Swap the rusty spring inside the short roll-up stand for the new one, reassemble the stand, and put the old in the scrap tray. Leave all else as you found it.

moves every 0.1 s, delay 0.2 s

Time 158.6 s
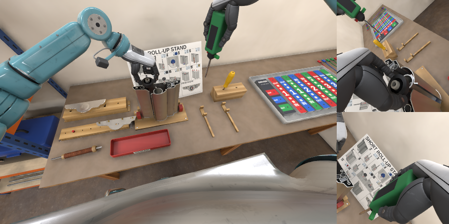C557 R538549349500600500447500585036t515520624i524571625m507571625e610533302 L483584340500600500403500476024t515480624i515428625m506455563e411549285

L507502501
L504501500
hold
hold
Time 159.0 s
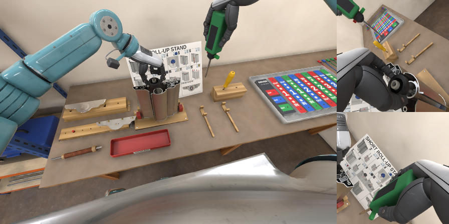C557 R538549349500600500447500585036t515520624i524571625m507571625e611533302 L488585341500600500403500476024t515480624i515428625m506455563e416549287

hold
L499501500500500499500
L499502500
L499505500501500499500
L500507500501500498500
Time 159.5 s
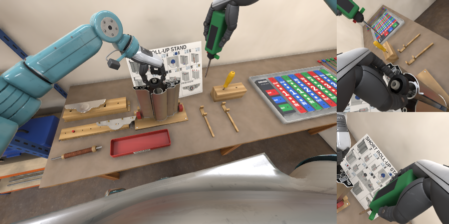C557 R538549349500600500447500585036t515520624i524571625m507571625e611533302 L488586341501600500403501476024t515480624i515428625m506455563e416550287

L500508500
L501508500
L502508500
L503507500
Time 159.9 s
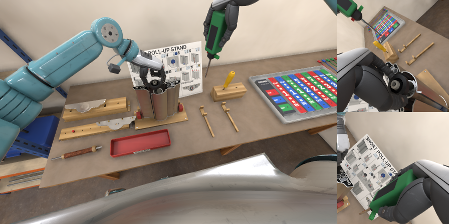C557 R538549349500600500447500585036t515520624i524571625m507571625e611533302 L488588341503600501403503476024t515480624i515428625m506455563e415552286

L503506500
L504506501
L504506501
L503506501
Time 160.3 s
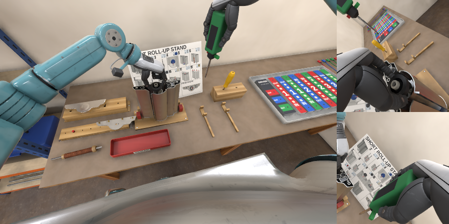C557 R538549349500600500447500585036t515520624i524571625m507571625e611533302 L489592341503600501403503476024t515480624i515428625m506455563e416554286

L501507500
Rt501531491i499484495m499485495 L500508500
L500508500
L500507499
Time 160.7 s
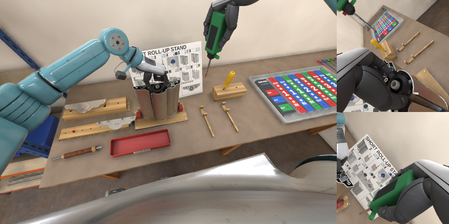C557 R538549349500600500447500585036t515520624i524571625m507571625e611533302 L490595342503600501403503476024t515480624i515428625m506455563e417555286

L500505499
L500504500
hold
hold
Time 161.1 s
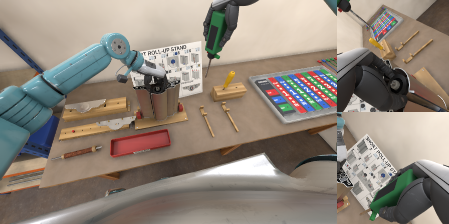C557 R538549349500600500447500585036t513520624i525570625m507571625e611533302 L490597342503600501403503476024t515480624i515428625m506455563e418557285

Rt504531490
hold
Lt501485497i502516496
Lt500495499i500505499
Lt500501500i500499500
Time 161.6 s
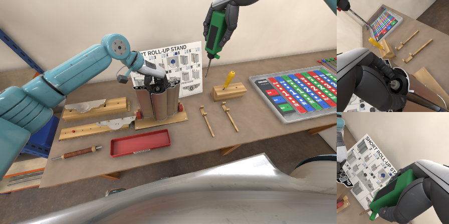C557 R538549349500600500447500585036t514520624i525570625m507571625e611533302 L490598342503600501403503476024t515480624i515428626m506455563e418557285

Lt500501500i500499500
Lt500502500i500499500
Lt500502500i500498500
Lt500505500i500495500m500500502
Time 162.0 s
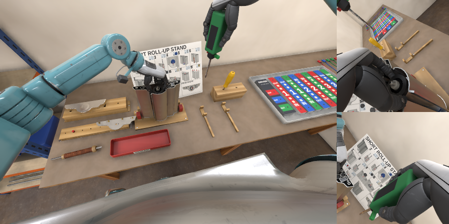C557 R538549349500600500447500585036t514520624i525570625m507571625e611533302 L490598342503600501403503476026t515482624i514426626m506455563e418557285

Li501495500m500501506
Rt504531491m499484494 Lt501505500i501495500m500500506
Lt501506500i501494500m500500506
Lt501507500m500500505
